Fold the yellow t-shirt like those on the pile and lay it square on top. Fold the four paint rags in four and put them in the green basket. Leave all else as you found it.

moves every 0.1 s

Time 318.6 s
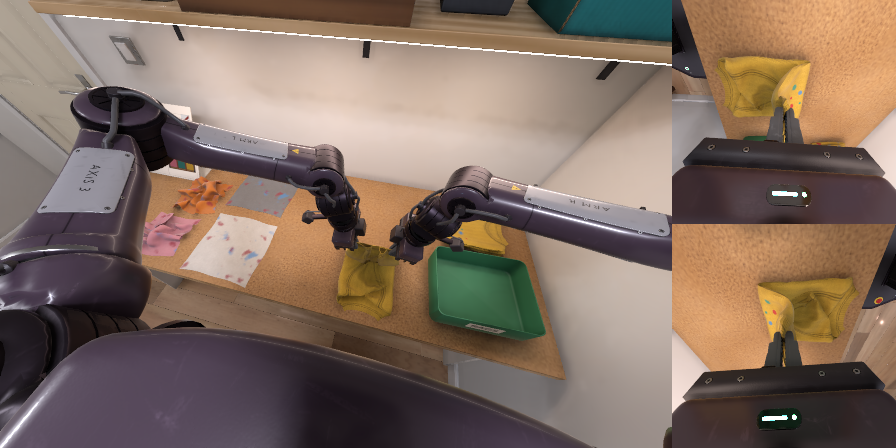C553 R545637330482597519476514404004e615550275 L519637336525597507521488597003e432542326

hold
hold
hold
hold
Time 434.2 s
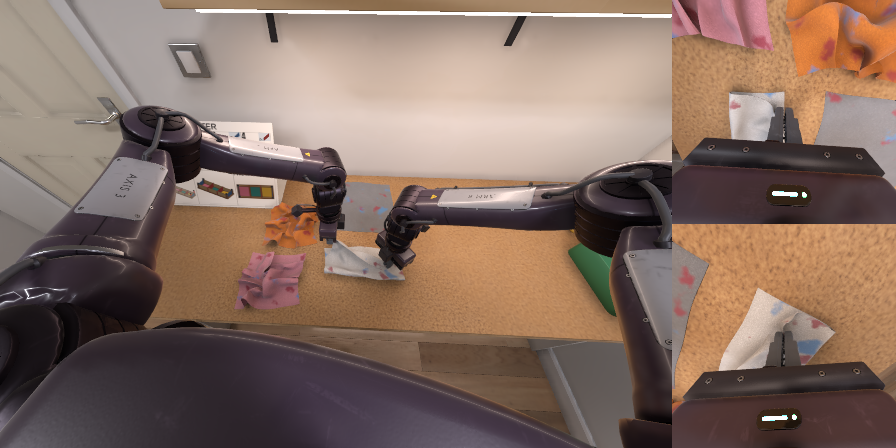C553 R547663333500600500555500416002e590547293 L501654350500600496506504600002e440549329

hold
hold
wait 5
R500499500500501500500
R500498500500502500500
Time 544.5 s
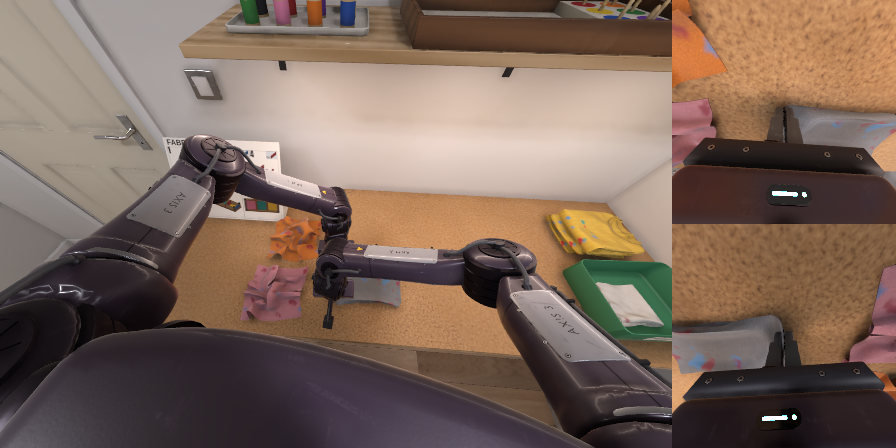C553 R505678316506597523400505505002e570582290 L507678334504597477600495495003e452561328

R504485498 L502484499
R505481498500499501500 L503480499502500500500
R507479498501498502500 L504478500502499500500
R508477498e515487503 L505475500501498500500
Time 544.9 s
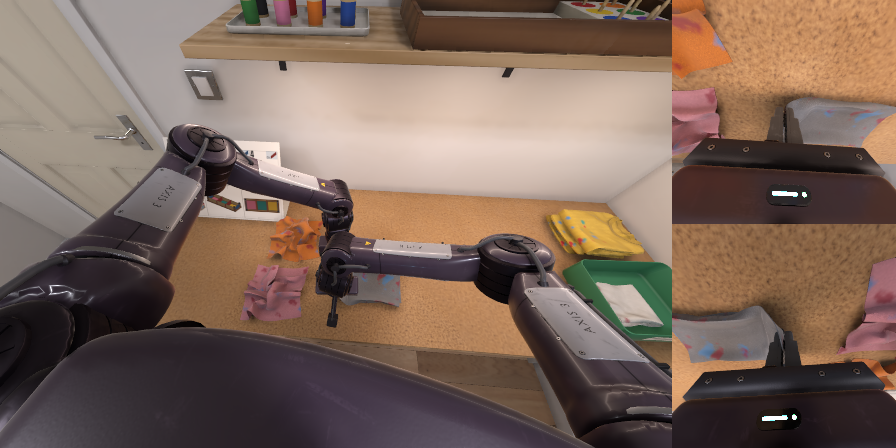C553 R508669316503597524400502504002e576579291 L509670334504598479600495496003e450556329

R509474499501498501500 L506473499501497499500
R511471499501496501500 L508470500502496499500
R513468499502495501500 L511467500503495499500e496483500
R515466499502495500500e519471504 L513465500503495498500e497481500
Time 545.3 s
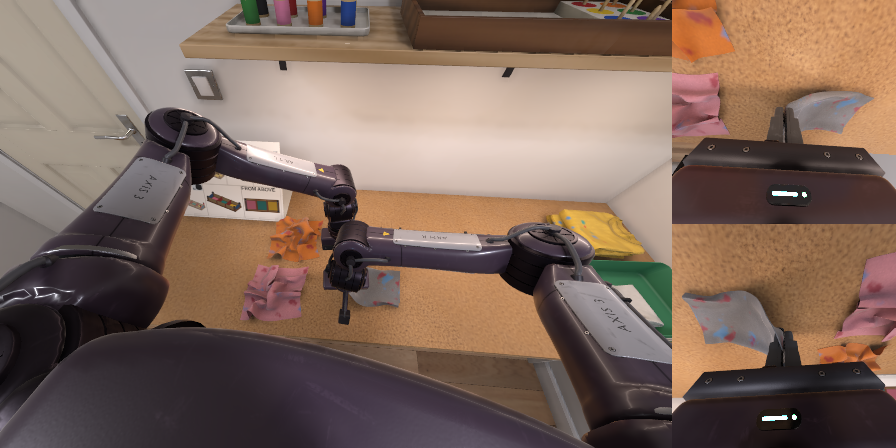C553 R512657316500596527400500499002e584573291 L512657334507598481600493501003e446549329

R516465499502495500500e517458506 L513464500502495498500
R516465499501495500500e518458503 L511464500502494498500
R514466499501494501500e520462498 L510464500503493498500
R514466499501491501500e521464493 L508464499503491498500
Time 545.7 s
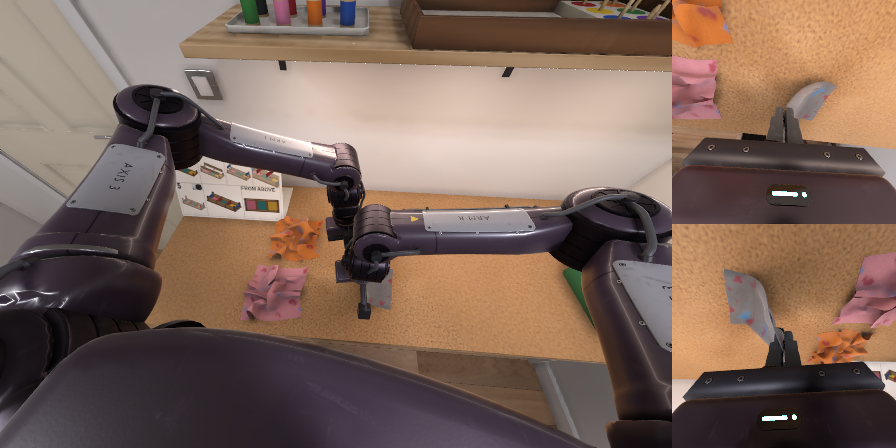C553 R519641316497595530400500491002e591555292 L517642335512598486599490510003e443542329

R514466499501489500500e523471491 L508464499502489497500
R514466499501489500500e523478488 L507465499502489497500
R513466499501489500500e522478486 L506465499503489497500
R511466500501489500500e519471485 L503466499503488498500
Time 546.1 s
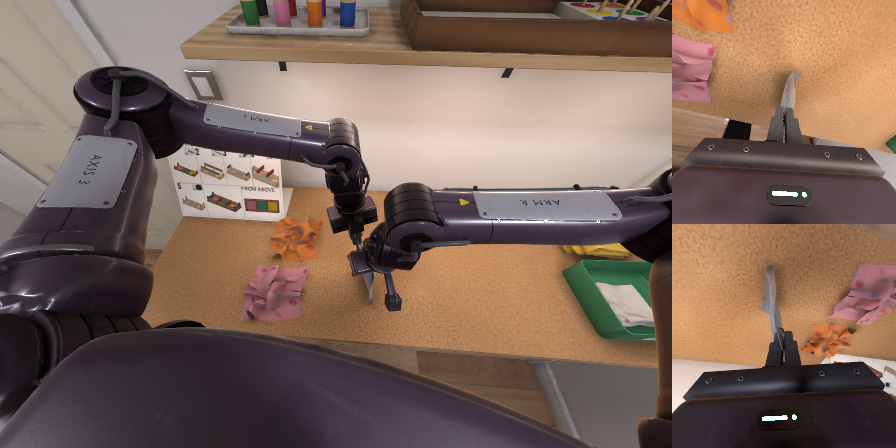C553 R525626316492595531403500474002e601543287 L520627334518598491596485525003e438536327

R509466502501490500500e518469484 L501465500502488498500
R508466504501490500500e516477484 L500464502501489498500
R507466505501490500500e514484485 L500465504502490499500
R506469506500492500500e512486487 L500468505502491499500
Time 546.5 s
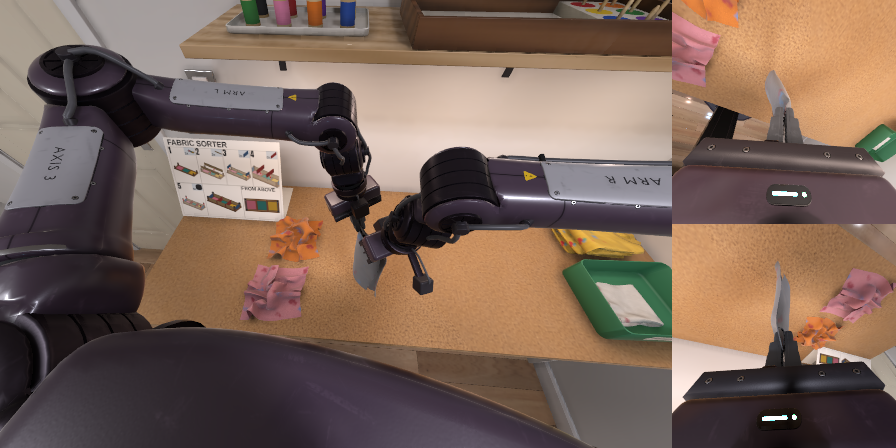C553 R529611318486594531409500459002e608532280 L521612335522598497590481540003e434530325

R505472506500493500500 L500471505501492499500
R503477505500494500500 L499476504501493500500
R502482504500495500500e503489493 L499481504501495500500e501487496
R501488503501497500500e501487494 L499487503501497500500e501486496
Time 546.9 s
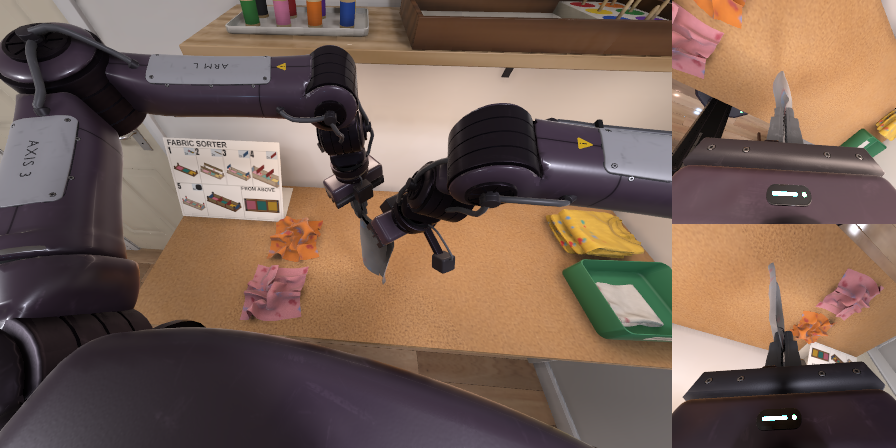C553 R530601321483594529413500451002e610526276 L521601337523597501585479548003e432525323

R500493501501498500500e500490496 L499492501501497500500e501490497
R500497499 Le502495499
hold
hold
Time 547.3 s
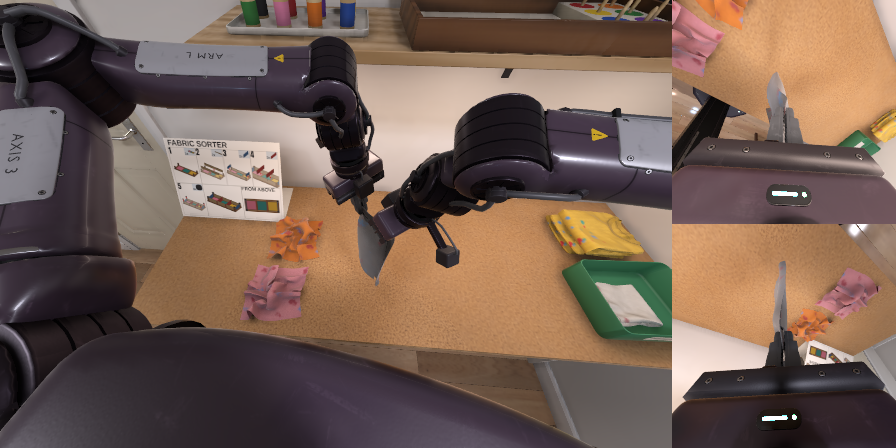C553 R530599322482594530414500449002e610524275 L521599338523597502584479550003e432522323

hold
L499499499500500500500
R500499498
hold
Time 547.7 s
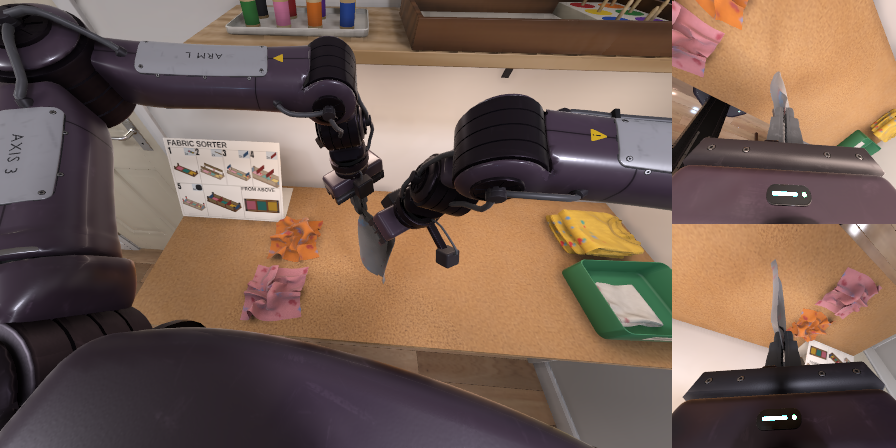C553 R530599322482594530414500449002e610524275 L521599338523597501584479550003e432522323

hold
hold
hold
hold
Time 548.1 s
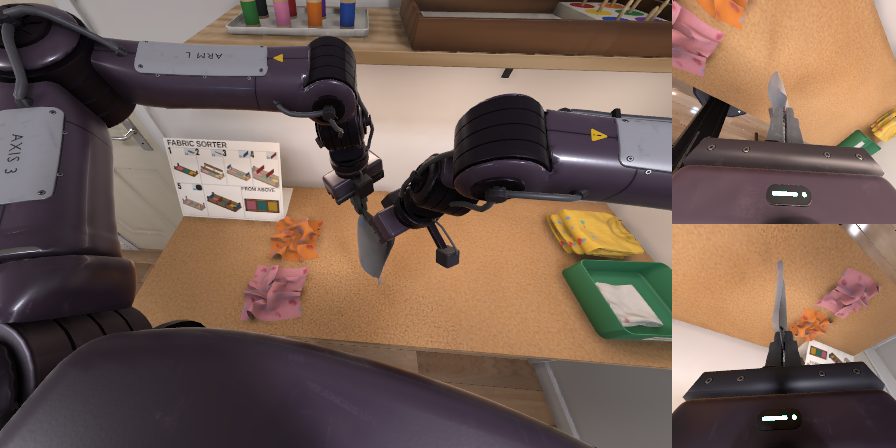C553 R530599322483594530414500449002e610524275 L521599338523597501584479550003e432522323

hold
hold
hold
hold
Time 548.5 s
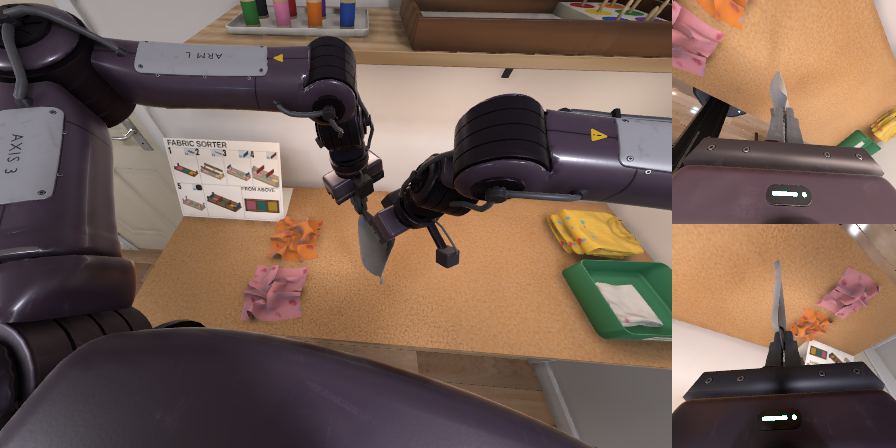C553 R530599322483594530414500449002e610524275 L521599338523597501584479550003e432522323

hold
hold
hold
hold
hold
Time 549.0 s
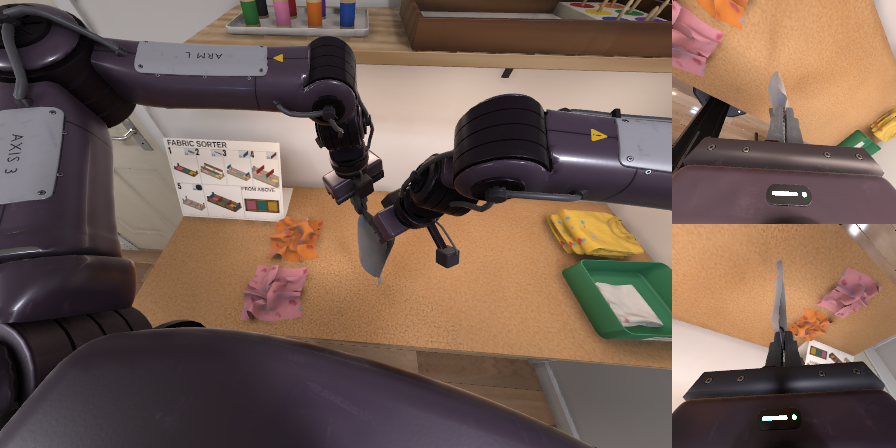C553 R530599322483594530414500449002e610524275 L521599338523597501584479550003e432522323

B501497498
B503488492
B506477485
B508466477
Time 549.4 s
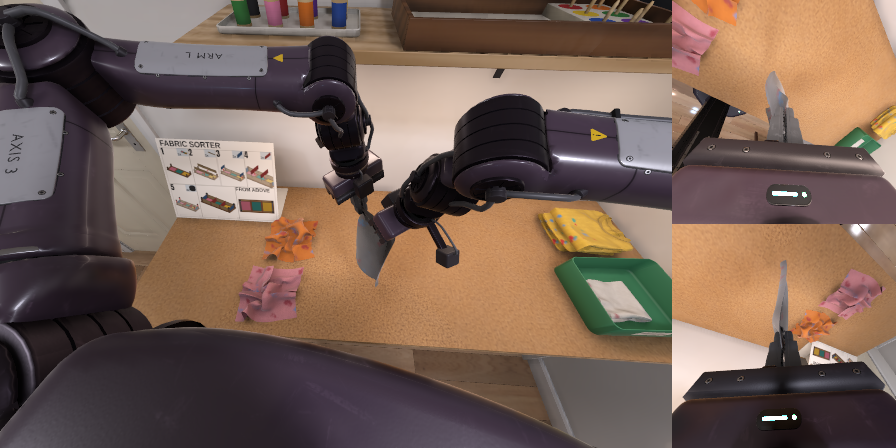C553 R531599322483594530414501449002e613524275 L522599338524597501584478550003e435522323

B510457471
B512449466
B513444463
B513442461
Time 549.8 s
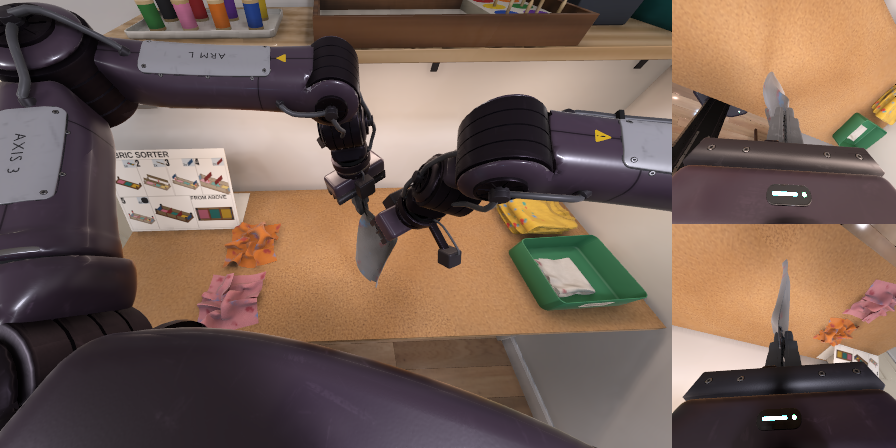C553 R531600322482594530414500449002e611524274 L521599338523597501584479550003e433522322

B513442461
B513444463
B512448465
B511455470
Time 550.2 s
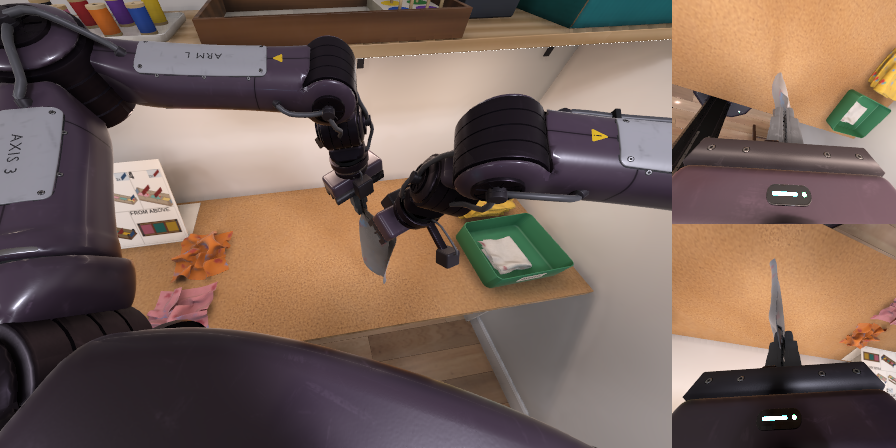C553 R530599322482594530414500449002e609524275 L520599338523597501584479550003e431522322

B509464475
B506474482
B503485489
B502494496
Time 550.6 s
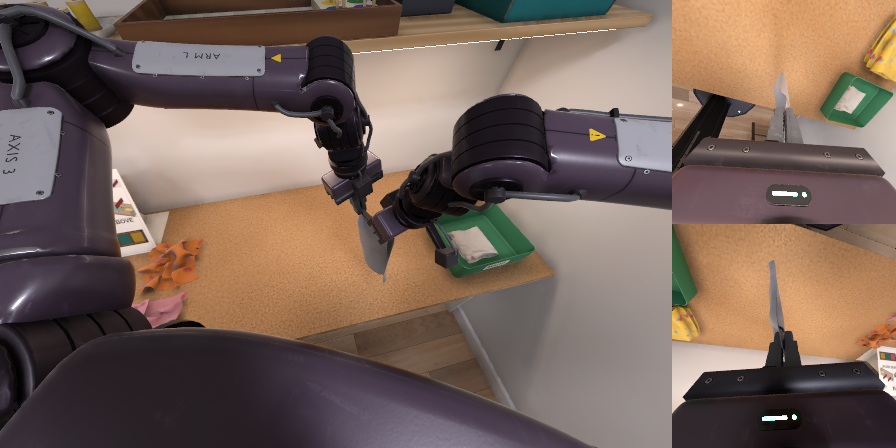C553 R529599322482594530414500449002e608524275 L519599338523597502584480550003e429522322

B506494495
B514486487
B522475478
B529466471
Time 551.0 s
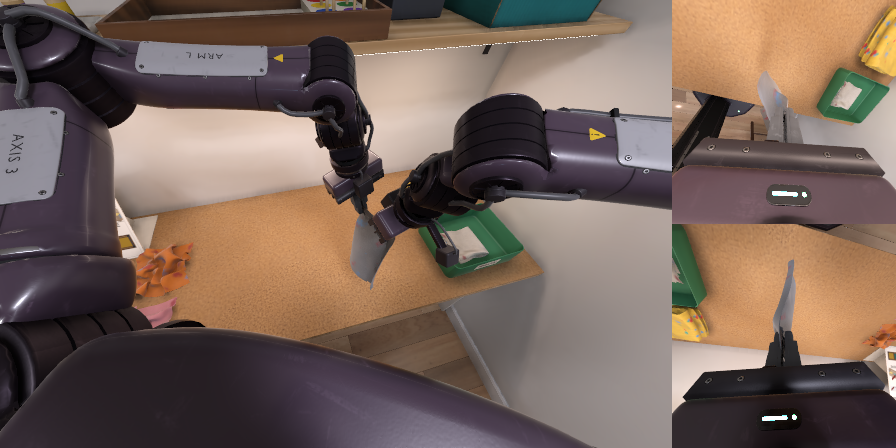C553 R532599323484594530414501449002e614524276 L522599339524597502584478550003e437523324

B535459466
B539454462
B540452460
B539453460
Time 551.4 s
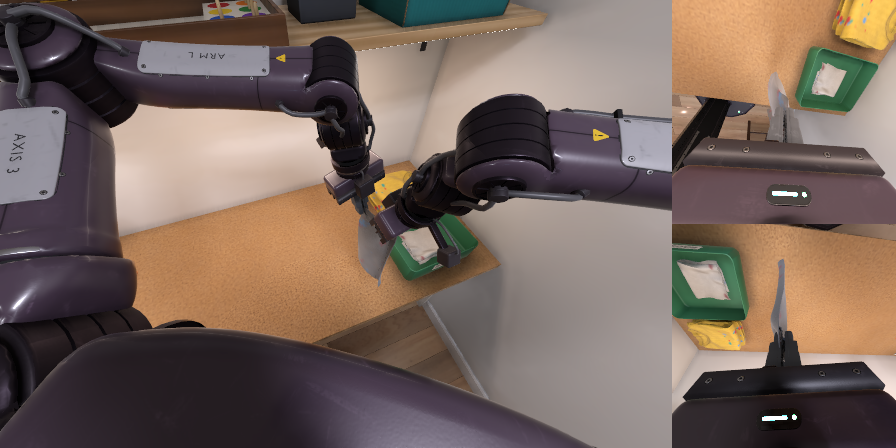C553 R530600322482594530414500449002e610524274 L521600338523597501584480550003e432522322

B538455461
B536459463
B531464468
B525471475
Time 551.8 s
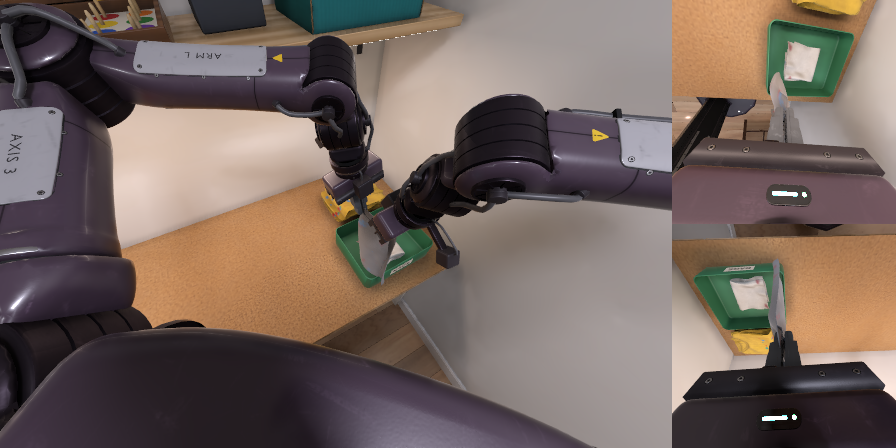C553 R530599322482594530414500449002e609524274 L520599338523597501584479550003e431522322

B518479482
B510489490
hold
hold
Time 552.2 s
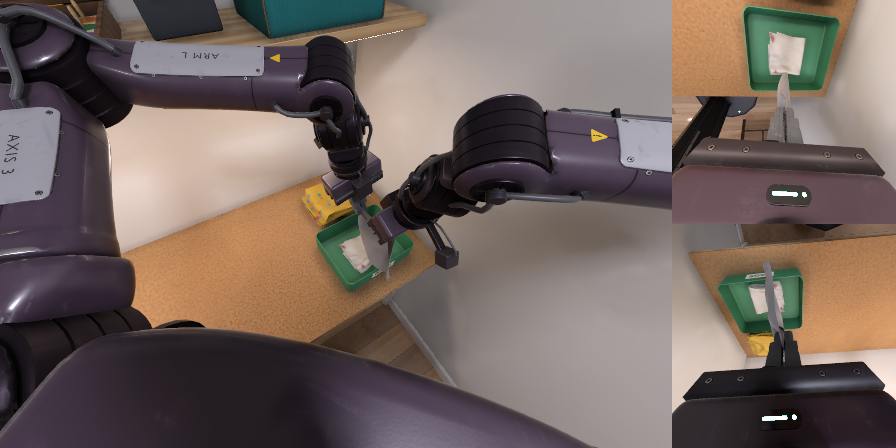C553 R529599321482594530414500449002e608523275 L519599337523597502584480550003e429522322

hold
hold
hold
hold
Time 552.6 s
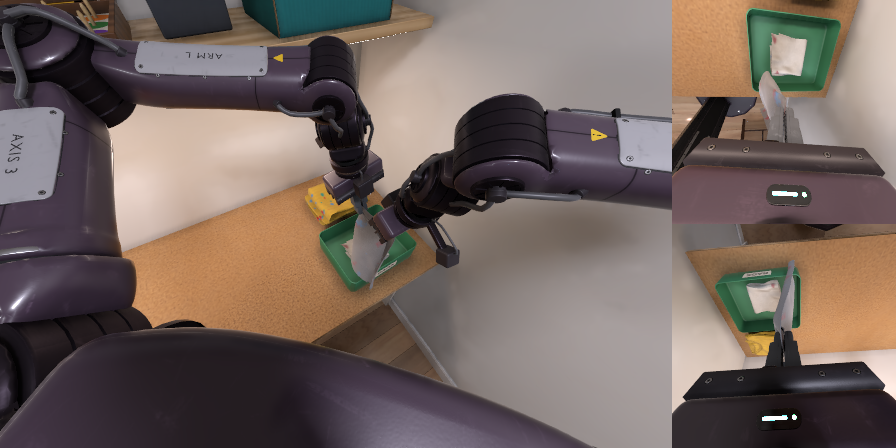C553 R531599322483594530414500449002e611524275 L521599338523597501584479550003e433522323

hold
hold
hold
hold
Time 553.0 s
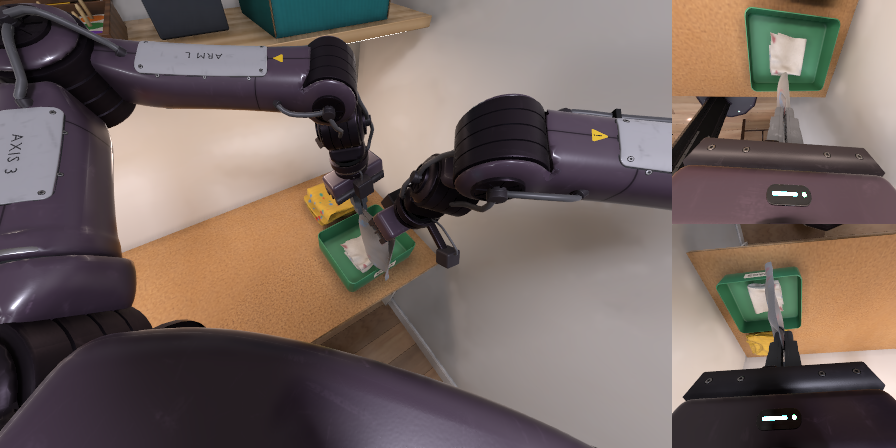C553 R530599322482594530414500449002e610524275 L521599338523597502584479550003e432522323

hold
hold
hold
hold
